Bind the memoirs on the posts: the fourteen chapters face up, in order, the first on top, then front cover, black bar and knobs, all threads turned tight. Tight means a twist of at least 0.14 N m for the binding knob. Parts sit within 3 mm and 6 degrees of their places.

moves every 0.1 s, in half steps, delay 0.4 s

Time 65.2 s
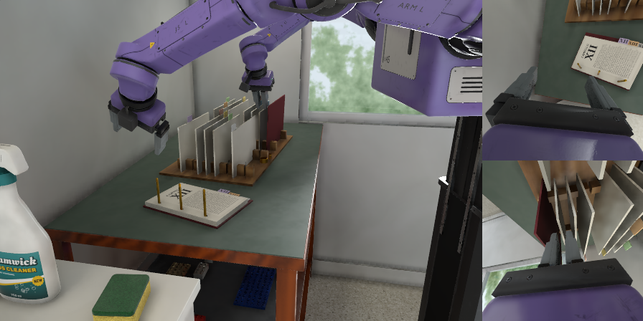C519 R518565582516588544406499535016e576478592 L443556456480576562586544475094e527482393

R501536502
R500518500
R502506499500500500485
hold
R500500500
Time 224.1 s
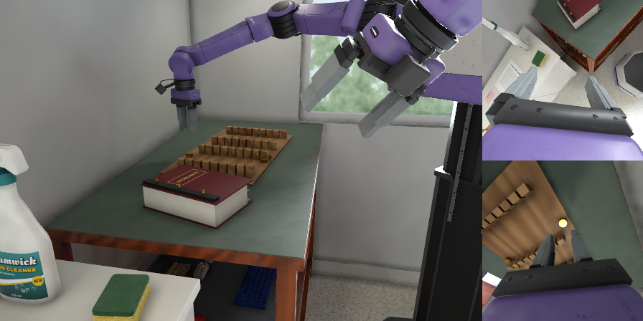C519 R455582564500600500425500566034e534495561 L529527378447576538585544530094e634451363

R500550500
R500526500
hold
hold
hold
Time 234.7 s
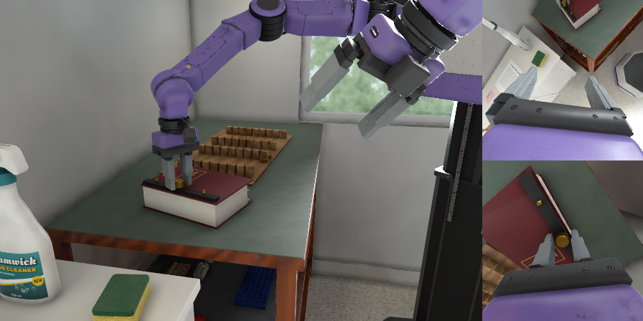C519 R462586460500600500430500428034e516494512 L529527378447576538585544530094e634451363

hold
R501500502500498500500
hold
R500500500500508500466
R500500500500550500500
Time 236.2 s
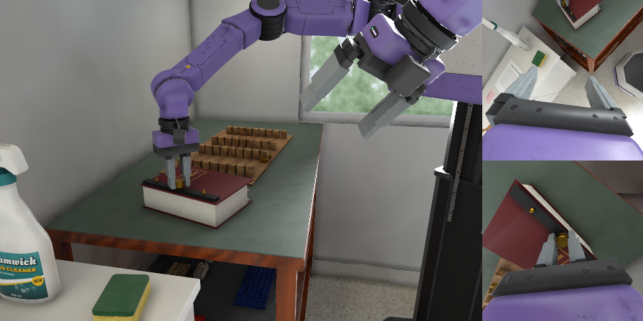C519 R462586460500600500405500468024e516494512 L529527378447576538585544530094e634451363

R500500500500646500500
R500500500499646498500
R500500500499648498500
R500500500499648498500
R500500500500648500500
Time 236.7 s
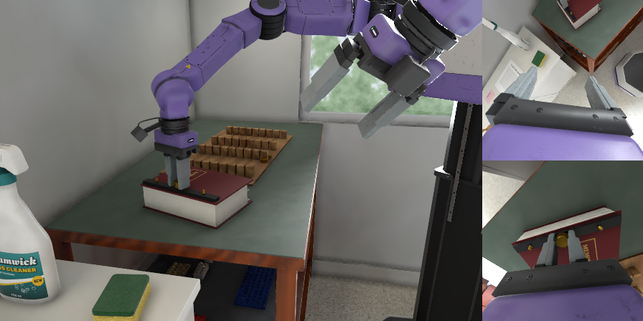C519 R462586460499600500430500571024e516493512 L529527378447576538585544530094e634451363

R500500500500648500500
R500500500500648500500
R500500500499648498500
R500500500499648498500
R500500500500648500500e502492495
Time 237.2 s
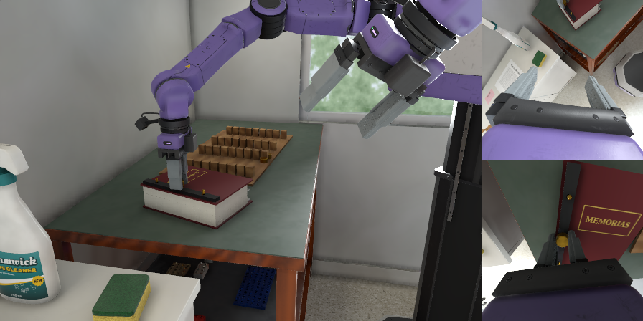C519 R462586460499600500533500594024e516493511 L529527378447576538585544530094e634451363

R500500500500646500500
R500500500500646500500
R500500500500638500500
R500500500500598500500
R500500500500542500510
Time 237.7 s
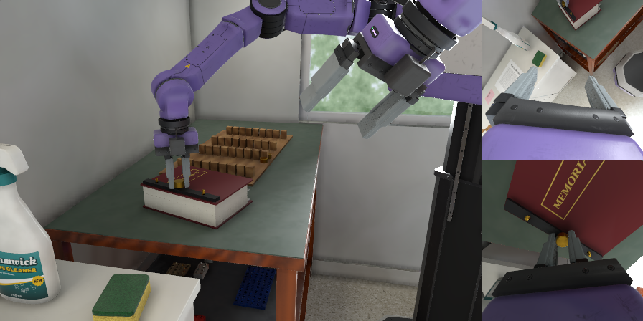C519 R462586460500600500599500511024e517492511 L529527378447576538585544530094e634451363

R500500500500466500500
R500500500500406500500
R500500500500368500500
R500500500500356500500
R500500500500354500500
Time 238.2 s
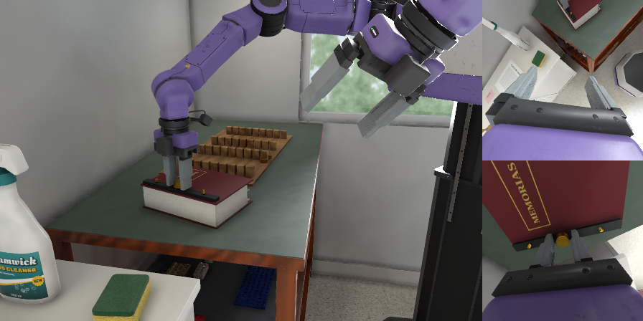C519 R462586460499600500581500442034e517491510 L529527378447576538585544530094e634451363

R500500500500352500500
R502500499500352500500
R500498500500352500500
R501500502500352500500
R500498500500354500500
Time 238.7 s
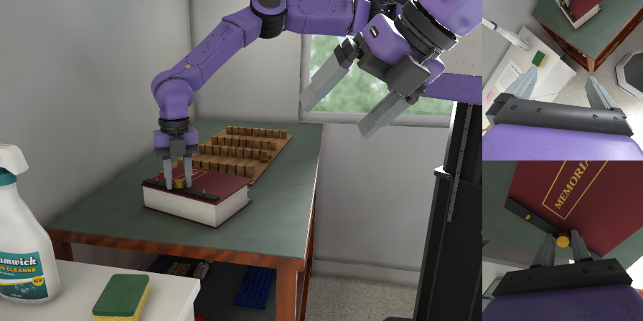C519 R462586460500600500594500535034e516492511 L529527378447576538585544530094e634451363

R500500500498354501500
R500500500498354501500
R500500500500352500500
R502500499500352500500e500498496
R502500499500352500500
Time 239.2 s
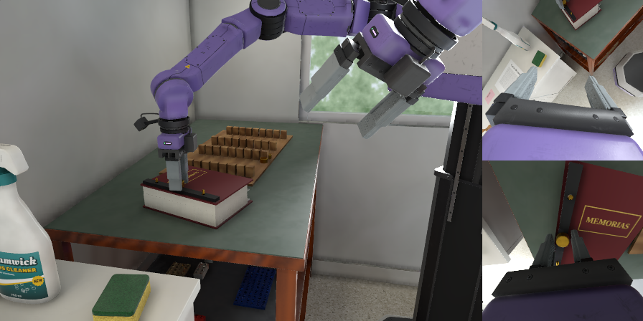C519 R462586460500600500509500600034e516493512 L529527378447576538585544530094e634451363

R500500500498352501500
R500500500498352501500
R500500500500354500500
R500500500500354500500
R500500500500352500500
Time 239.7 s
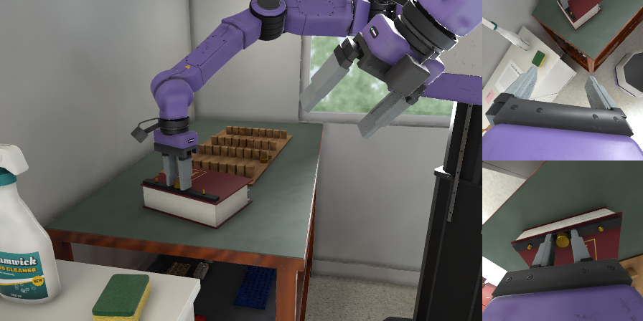C519 R462586460500600500414500552034e516494512 L529527378447576538585544530094e634451363

R500500500500352500500
R500498500500352500500
R500498500498354501500
R500498500498362501500
R501500502500402500500
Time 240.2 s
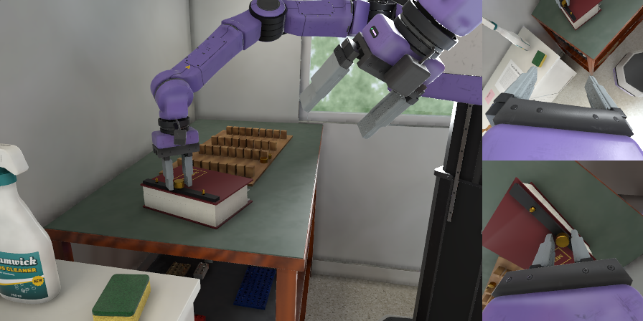C519 R462586460500600500416500446034e516494512 L529527378447576538585544530094e634451363

hold
R500500500500484500500
R500500500500498500500
hold
R500500500500510500466
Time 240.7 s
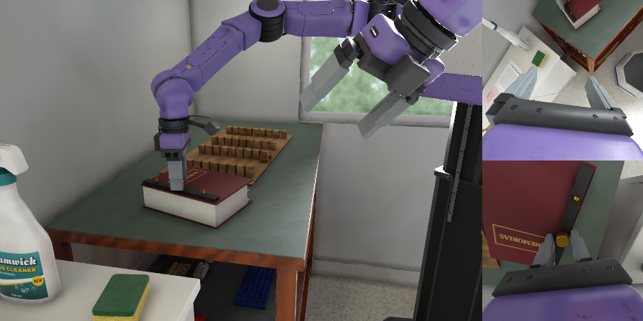C519 R462586460500600500497500400034e516495513 L529527378447576538585544530094e634451363

R500500500500550500500
R500500500500598500500
R500500500500632500500
R500500500500644500500
R500500500500646500500
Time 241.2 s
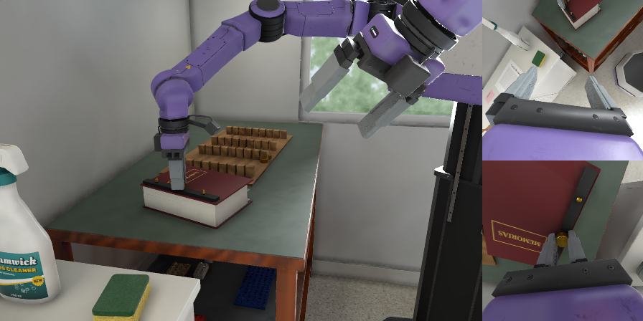C519 R462586460500600500496500400024e516495513 L529527378447576538585544530094e634451363

R500500500500648500500e500490491
R500500500500648500500
R500500500500648500500
R500500500500648500500
R500500500500646500500
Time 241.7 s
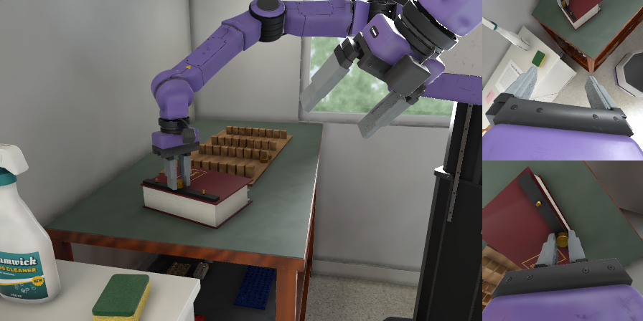C519 R462586460500600500421500439024e516495513 L529527378447576538585544530094e634451363

R500500500499646498500
R500500500499648498500
R500500500500648500500
R500500500500648500500
R500500500500648500500
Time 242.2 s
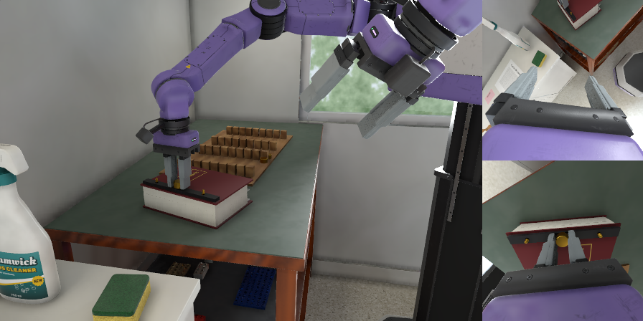C519 R462586460499600500416500554024e516493512 L529527378447576538585544530094e634451363

R500500500499648498500
R500500500499648498500
R500500500500646500500
R500500500500646500500
R500500500500648500500
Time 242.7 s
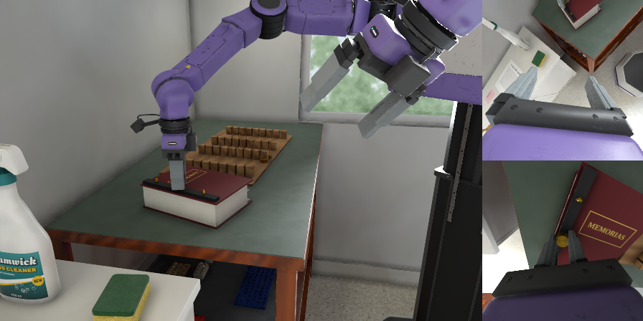C519 R462586460499600500512500599024e516493511 L529527378447576538585544530094e634451363

R500500500500648500500
R500500500500648500500
R500500500500648500500
R500500500499640498500
R500500500499598498500
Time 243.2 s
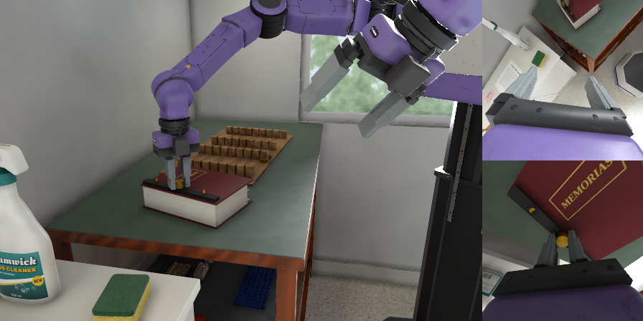C519 R462586460500600500594501533024e516492511 L529527378447576538585544530094e634451363

R500500500500542500510
R500500500500464500500
R500500500500404500500e502496499
R500500500500368500500
R502500499500356500500
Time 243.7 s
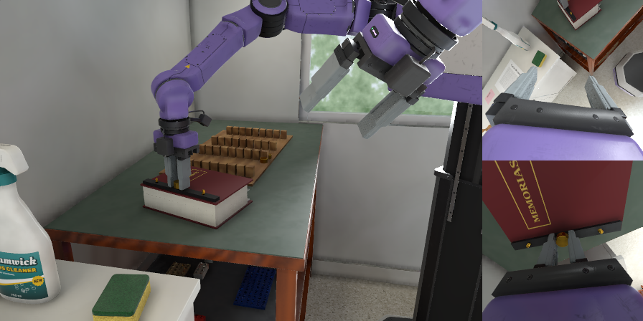C519 R462586460500600500581500441024e517492510 L529527378447576538585544530094e634451363

R502500499500354500500
R500500500500352500500
R501500502500352500500
R501500502500352500500
R500500500500352500500
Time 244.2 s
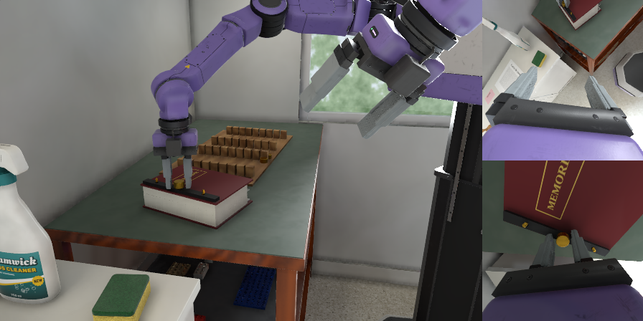C519 R462586460500600500599500514034e517492510 L529527378447576538585544530094e634451363

R500498500500352500500
R500498500500354500500
R500500500498354501500
R500500500498354501500
R500500500498352501500
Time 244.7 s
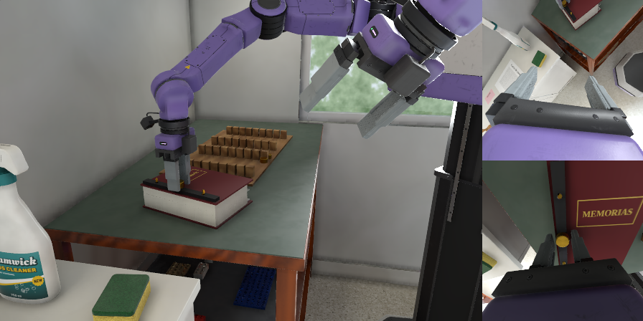C519 R462586460500600500531500595034e516493511 L529527378447576538585544530094e634451363

R500500500500352500500
R500500500500352500500
R500500500500352500500
R500500500500352500500
R500500500498354501500
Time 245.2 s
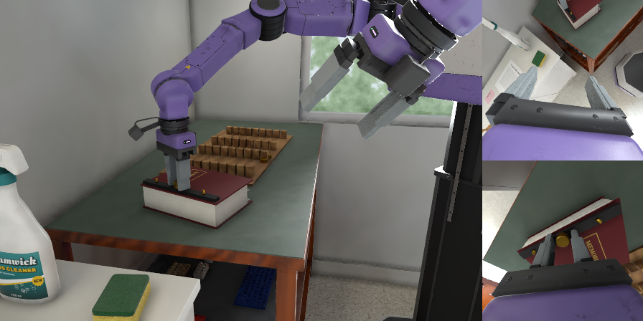C519 R462586460500600500428500570034e516494512 L529527378447576538585544530094e634451363

R500500500498354501500
R502498499498354501500
R500500500500352500500
R500500500500352500500
R500500500500360500500
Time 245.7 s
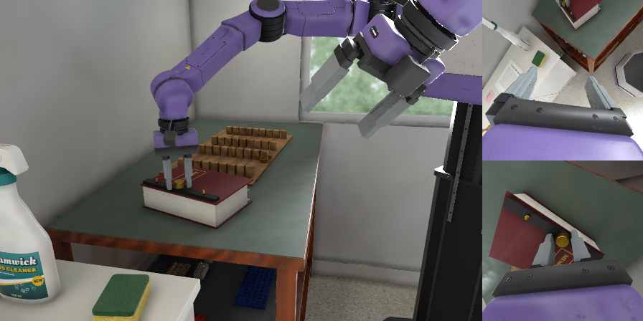C519 R462586460500600500406500466034e516495512 L529527378447576538585544530094e634451363

R500500500500402500500
R501500502500450500500
hold
hold
hold
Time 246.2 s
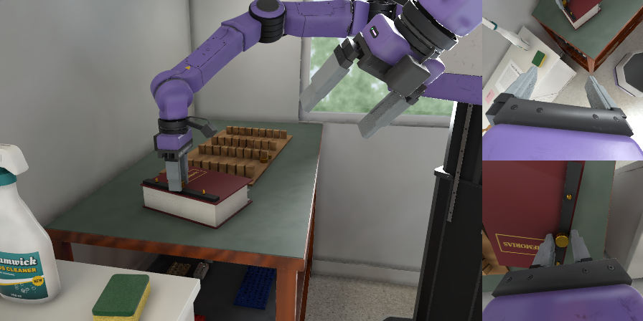C519 R462586460500600500487500401034e516495513 L529527378447576538585544530094e634451363

R500500500500550500466
R500500500500600500500e502490495
R500500500500638500500
R502500499500646500500
R502500499500646500500
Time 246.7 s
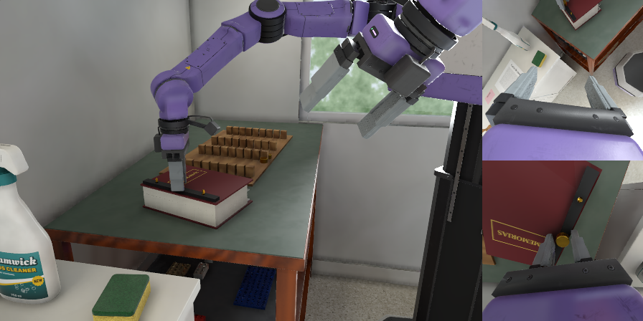C519 R462586460500600500499500400034e516495513 L529527378447576538585544530094e634451363

R502500499500646500500
R500500500500648500500
R500500500500648500500
R500500500500648500500
R500500500499648498500
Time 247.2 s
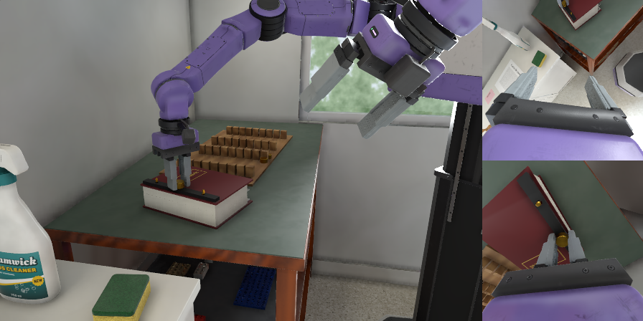C519 R462586460500600500415499448024e516494512 L529527378447576538585544530094e634451363

R500500500499648498500
R500500500499648498500
R500500500502646499500
R500500500500646500500
R500500500500648500500
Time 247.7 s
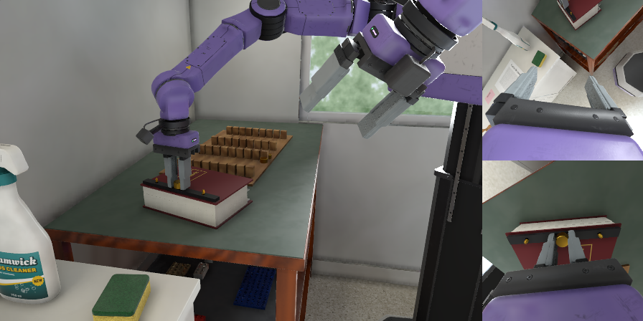C519 R462586460499600500416500554024e516494512 L529527378447576538585544530094e634451363

R500500500500648500500
R500500500499648498500
R500500500499648498500
R500500500500648500500
R500500500500648500500
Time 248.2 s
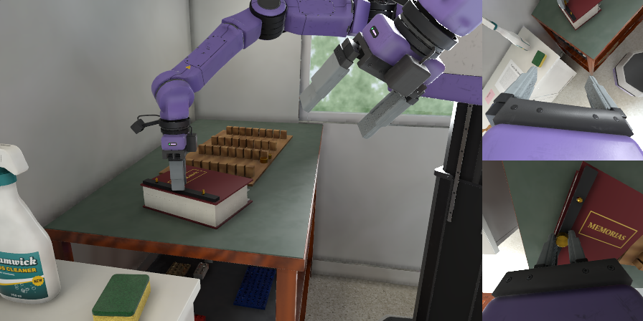C519 R462587460499600500512500599024e516493512 L529527378447576538585544530094e634451363

R500500500500646500500e499492489
R500500500500648500500
R500500500500648500500
R500500500499640498500
R500500500499598498500
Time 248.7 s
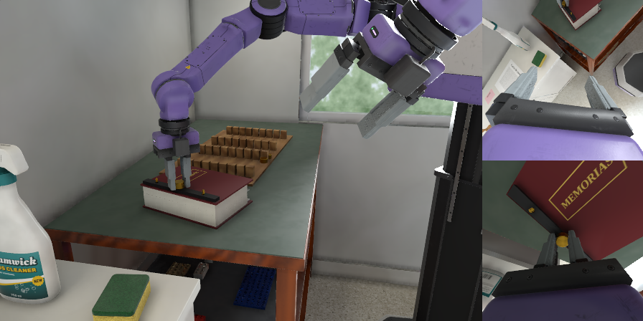C519 R462587460500600500594501533024e516493511 L529527378447576538585544530094e634451363

R500500500500542500510
R500500500500468500500
R500500500500412500500
R501500502500376500500
R501498502500364500500
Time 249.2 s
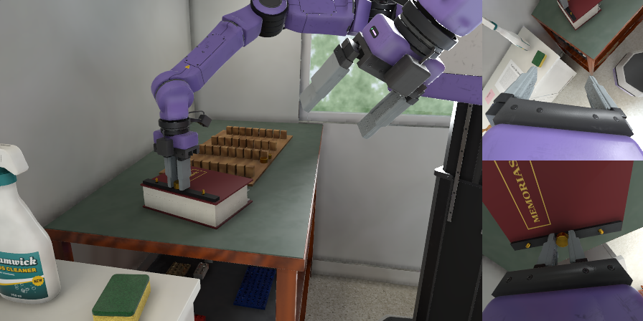C519 R462587460500600500581500441024e517491510 L529527378447576538585544530094e634451363

R502498499500362500500
R502500499500362500500
R500500500500362500500
R500500500500362500500
R500500500500362500500
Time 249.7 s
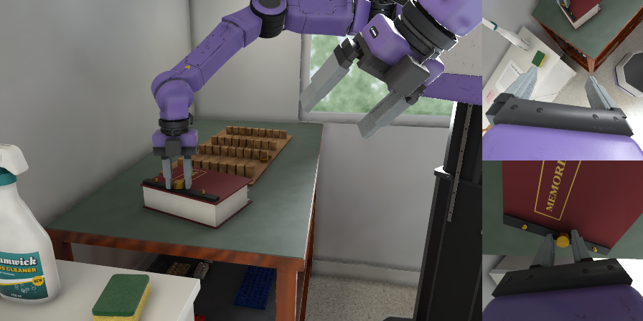C519 R462586460500600500600500509034e517492511 L529527378447576538585544530094e634451363

R500500500500362500500
R500500500500364500500
R500500500498364501500
R501500502498362501500
R500500500500362500500
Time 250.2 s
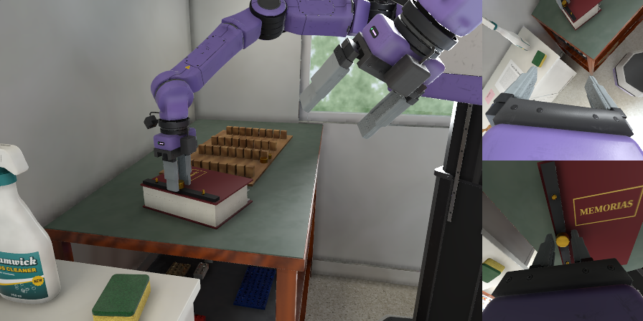C519 R462587460500600500542500591034e516493511 L529527378447576538585544530094e634451363

R500500500500362500500
R500500500500362500500
R500500500498362501500
R500498500498362501500
R502498499498362501500
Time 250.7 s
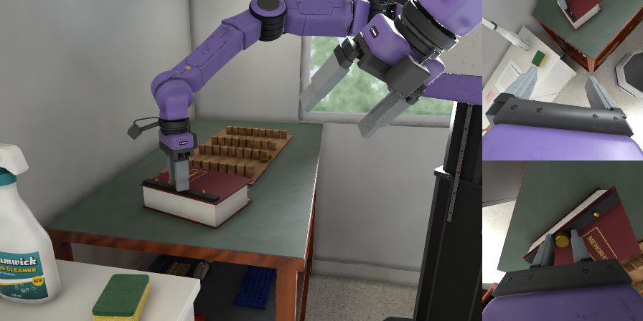C519 R462587460500600500443500582034e516494512 L529527378447576538585544530094e634451363

R500498500500362500500
R500500500500362500500
R500500500501364502500
R500500500500364500500
R500500500500370500500
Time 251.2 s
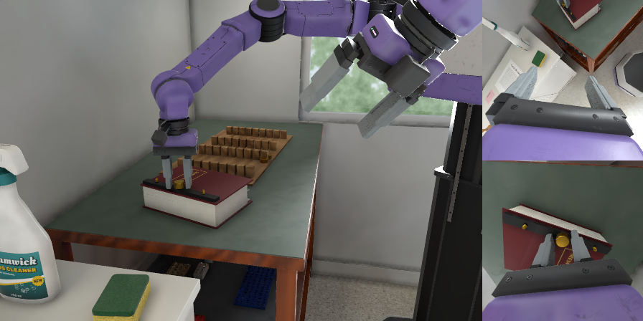C519 R462586460500600499400500492034e516495513 L529527378447576538585544530094e634451363

R500500500500408500500
hold
R502500499500486500500
hold
hold
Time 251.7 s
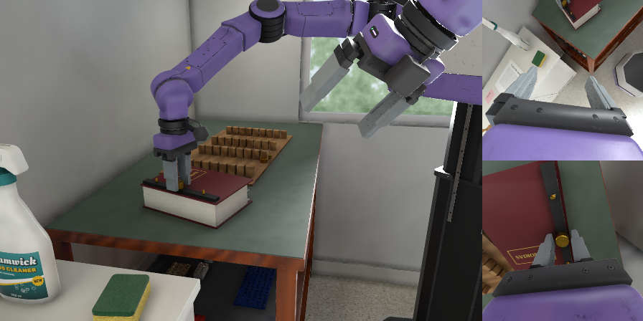C519 R462586460500600500454500411034e516495513 L529527378447576538585544530094e634451363

R500500500500550500466e502492495
R501500502500598500500
R500500500500634500500
R500500500500642500500
R500500500500644500500
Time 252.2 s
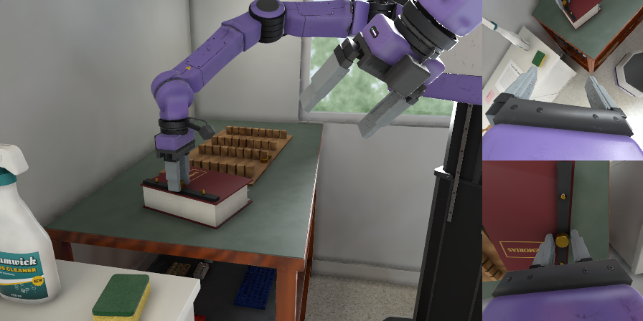C519 R462587460500600500465500406030e516495513 L529527378447576538585544530094e634451363

R500500500500644500500
R500500500500644500500
R500500500500644500500
R500500500500644500500
R501500502500644500500
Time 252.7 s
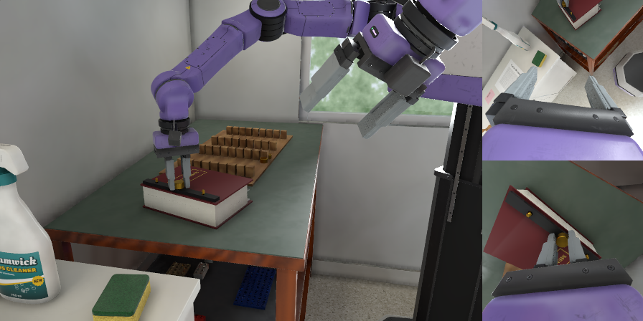C519 R462587460500600500402500478024e516494512 L529527378447576538585544530094e634451363

R501500502500644500500
R501500502500644500500
R500500500499644498500
R502500499499644498500
R502500499500644500500
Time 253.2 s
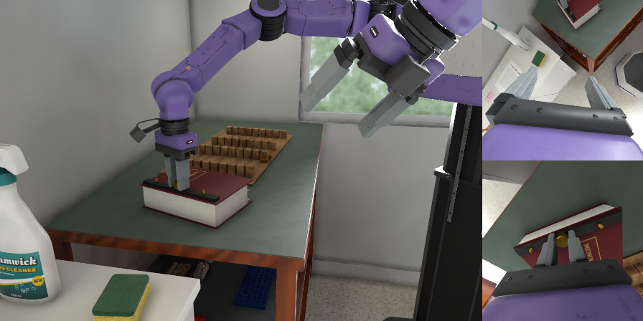C519 R462587460499600500435500576024e516494512 L529527378447576538585544530094e634451363

R502500499500644500500
R502500499500644500500
R502500499500644500500e501492493
R502500499500644500500
R502500499500642500500
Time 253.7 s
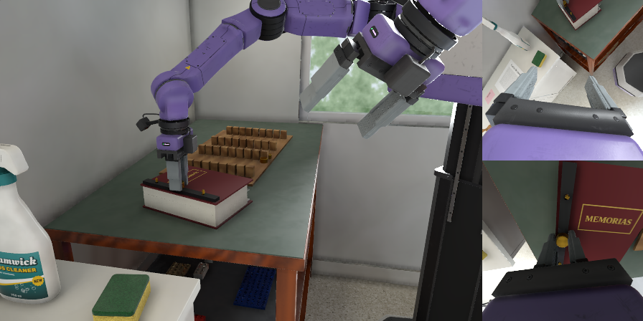C519 R462587460500600500538500593024e516494511 L529527378447576538585544530094e634451363

R500500500499624498500
R501500502500602500500
R501500502500578500500
R500500500500560500500
R500500500499542498500
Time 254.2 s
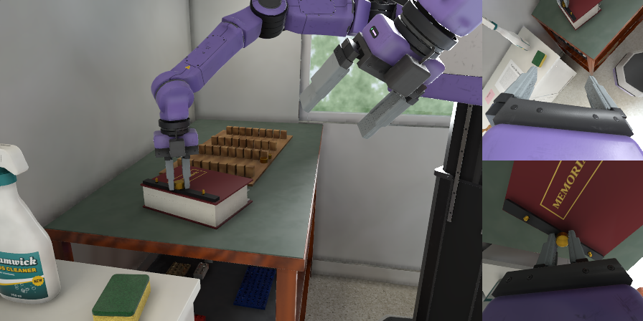C519 R462587460499600500599501511025e517492510 L529527377447576538585544530094e634451363

R500500500500528500500
R500500500500518500500
R500500500500514500500
hold
hold
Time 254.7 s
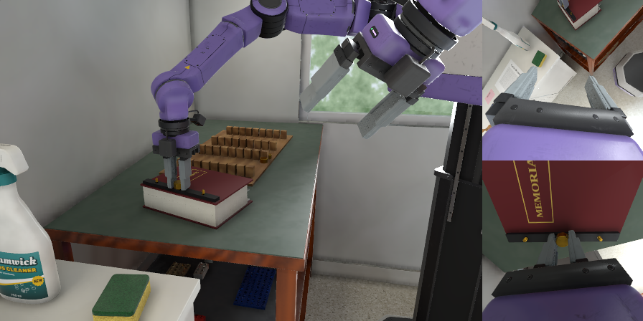C519 R462587460500600500592500461024e517492510 L529527378447576538585544530094e634451363

hold
hold
Re500508509
Re497522517
Re496532524
Re499534525 Le502498499
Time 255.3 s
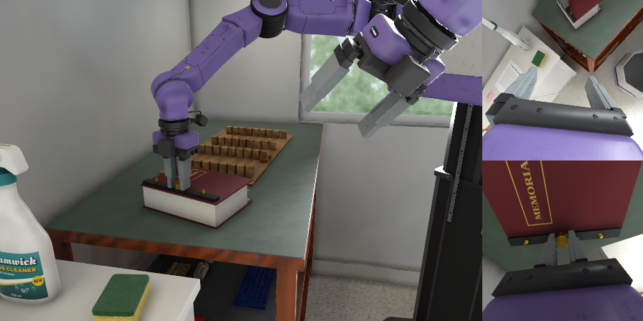C519 R462587460500600500589500455024e517492510 L529527378447576538585544530094e634451363

Re500538522
Re502536521
Re503532519
hold
hold
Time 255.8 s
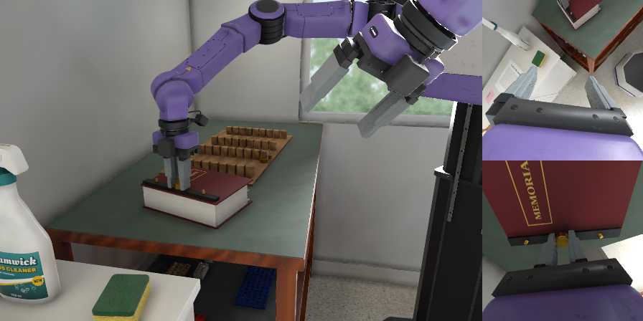C519 R462587460500600500589500454024e516496513 L529527378447576538585544530094e634451363

hold
R500500500500502500510
hold
hold
R503482501500498500500
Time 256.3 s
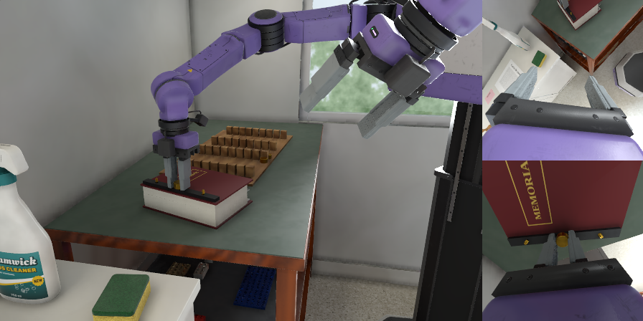C519 R462587460500600500589500454024e517502516 L529527378447576538585544530094e634451363

R504456504500494500500
R517444525500472500500
R536454554500438500500
R553476583500406500500
R564492602500384500500
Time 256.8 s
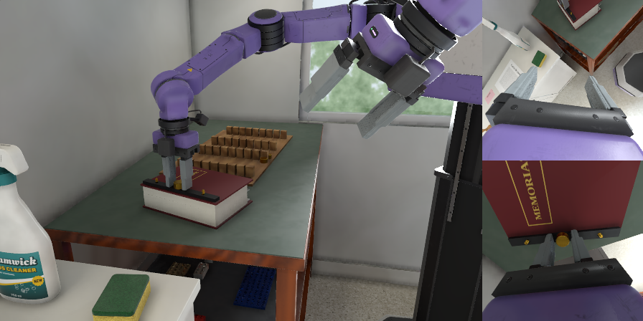C519 R462585460500600500589500454034e517502517 L529527378447576538585544530094e634451363

R571502610499372498500
R574504613501368497500
R576504612502366499500
R576506612502368499500
R575508610500366500500
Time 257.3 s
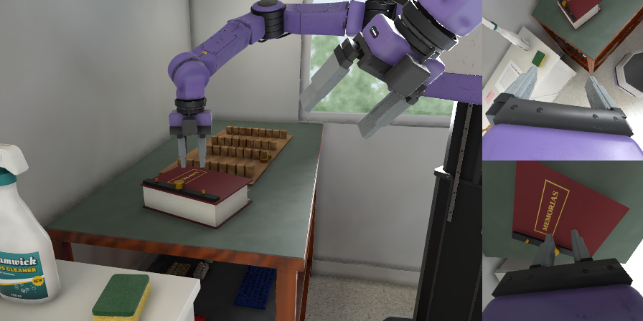C519 R471578475499600500599501510034e519495534 L529527378447576538585544530094e634451363

R573514611499368498500
R574518613501366497500
R574524613502368499500
R574526613502368499500e617538578
R574528613500368500500e620524565
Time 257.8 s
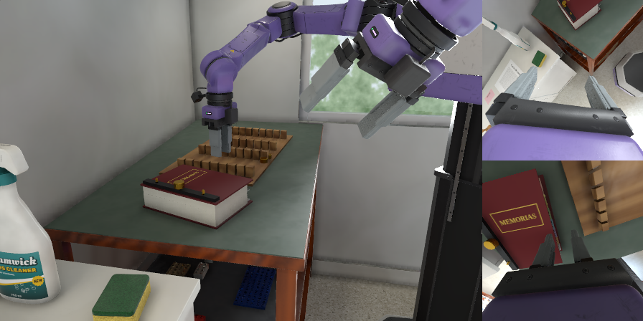C519 R487579499499600499545501589034e533495560 L529527378447576538585544530094e634451363

R574528613500368500500
R573528611500368500500
R568528605503376501500
R561526595503388501500
R548520574500412500500
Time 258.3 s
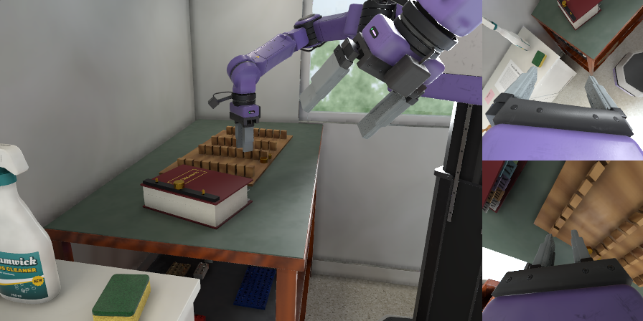C519 R503584523500600499449501586034e557504579 L529527378447576538585544530094e634451363

R535514552500438500500
R519508529500464500500
R509504513502482499500
R502500504
hold
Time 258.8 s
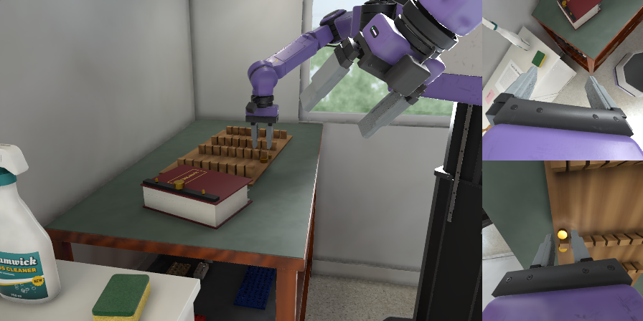C519 R516590544500600499402500519034e579501586 L529527378447576538585544530094e634451363

hold
hold
hold
R497510499500506500500
R496522497500510500500
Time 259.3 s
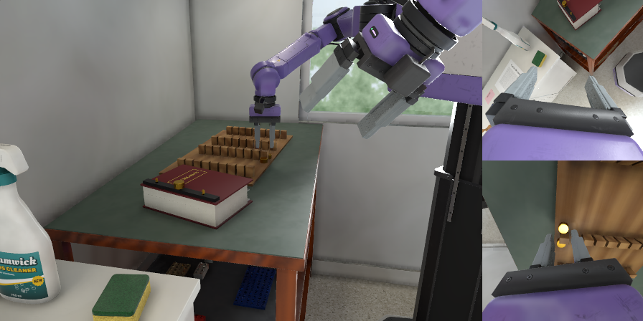C519 R518590547500600500400500508034e582499587 L529527378447576538585544530094e634451363

R496544497
R496560497500506500500
R497560499
R500546500
R500524500
hold
R500502500
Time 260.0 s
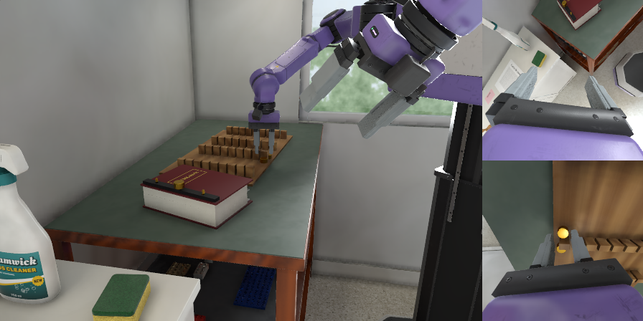C519 R517597546500600500401500513034e579501586 L529527378447576538585544530094e634451363

hold
R500500500500500500466
hold
hold
hold
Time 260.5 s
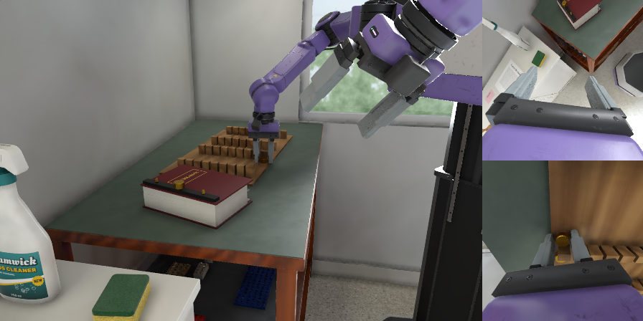C519 R517603546500600500401500513034e576503586 L529527378447576538585544530094e634451363

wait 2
R502476499
R499450494500498500500
R487424479500492500500
R471416459500482500500
R441426431500466500500
